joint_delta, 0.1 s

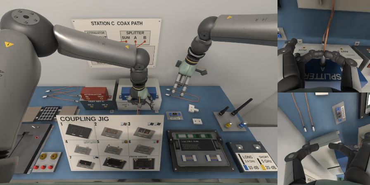R joints 119 35 -127 89 -63 28 -18, 601 -230 197, 2 15 -99, -95 31 3, 23, tips 0 -21 129, 23 103 129, 0 20 130, -23 103 129. L joints 109 7 -116 96 -65 15 87, 503 0 123, 2 1 -100, 3 100 1, 0, tips 0 9 129, 23 -78 145, 0 -7 131, -23 -78 145. Torso joints 725. Base. Head 0 49. Camera 132 -1 649, 66 0 -75, 0 -100 0

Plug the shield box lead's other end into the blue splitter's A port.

R499499499497500501499499t500500500i500500500m500500500r500500500 L511496491488512507497500t500479482i500500500m500532470r500500500 B500500500
